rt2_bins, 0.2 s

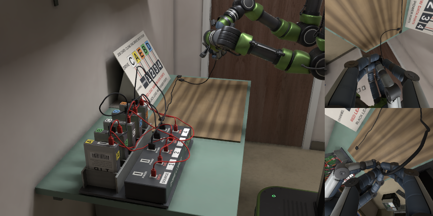R 488 40 257, 25 27 -93, -53 -77 -37, 3, tips 0 -2 142, 12 12 143, -12 24 146. L 496 52 253, 7 -75 -66, 83 -33 45, 11, tips 0 17 146, 12 -8 147, -12 -14 147. Base. Camera 310 1529 690, 25 -87 -43, -96 -27 -2

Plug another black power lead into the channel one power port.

0 128 128 128 128 128 128 255 128 128 128 128 128 128 128 128 128 128 128 128 128 128 128 255 128 127 128 128 128 128 128 124 129 128 128 128
